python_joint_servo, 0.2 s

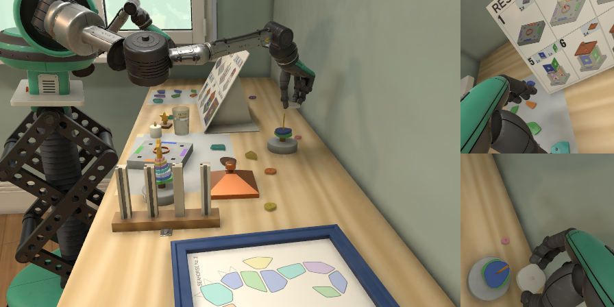R joints 67 54 -51 71 81 -63 -18, 626 -356 958, 0 0 -100, 90 44 0, 39, tips 15 19 124, 24 72 126, 6 72 125, -10 42 59, -22 40 53. L joints 7 40 10 144 40 -105 27, 377 268 990, -5 0 -100, -100 0 5, 96, tips 15 12 123, 21 -106 124, 4 -106 125, -13 -107 122, -28 -104 102. Torso joints 272. Base. Camera 80 -1322 1268, 32 86 -40, 94 -35 0
right.servo_j([1.165, 0.947, -0.895, 1.244, 1.405, -1.094, -0.311])
right.gripper.move(0.039)
right.move_thumb(0.015, 0.019, 0.124)
right.move_index(0.024, 0.072, 0.126)
right.move_middle(0.006, 0.072, 0.125)
right.move_ring(-0.010, 0.042, 0.059)
right.move_little(-0.022, 0.040, 0.053)
left.servo_j([0.120, 0.699, 0.169, 2.505, 0.701, -1.828, 0.472])
left.gripper.move(0.096)
left.move_thumb(0.015, 0.012, 0.123)
left.move_index(0.021, -0.106, 0.124)
left.move_middle(0.004, -0.106, 0.125)
left.move_ring(-0.013, -0.107, 0.122)
left.move_little(-0.028, -0.104, 0.102)
torso.move(0.272)
base.move(0.000, 0.000, 0.000)

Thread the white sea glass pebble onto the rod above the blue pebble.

right.servo_j([1.155, 0.940, -0.907, 1.285, 1.372, -1.086, -0.259])
right.gripper.move(0.024)
right.move_thumb(0.015, 0.025, 0.123)
right.move_index(0.024, 0.069, 0.125)
right.move_middle(0.006, 0.069, 0.125)
right.move_ring(-0.010, 0.041, 0.059)
right.move_little(-0.021, 0.040, 0.053)
left.servo_j([0.119, 0.699, 0.170, 2.505, 0.701, -1.828, 0.471])
